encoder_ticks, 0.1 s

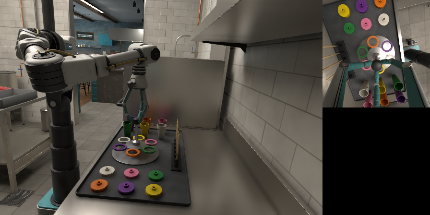R joints 70 51 -64 103 -100 102 90, 486 -207 172, 0 1 -100, -74 67 1, 27, tips 0 -19 199, 20 9 199, -15 11 199. Torso joints 452. Base. Camera 639 -1026 462, -6 96 -26, 100 8 6
2847,2633,1319,3218,910,3211,3067,27,0,-19,199,20,9,199,-15,11,199,452,0,0,2048

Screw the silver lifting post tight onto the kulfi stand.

2849,2633,1320,3219,912,3212,3062,28,0,-20,199,21,10,199,-16,10,199,452,0,0,2048
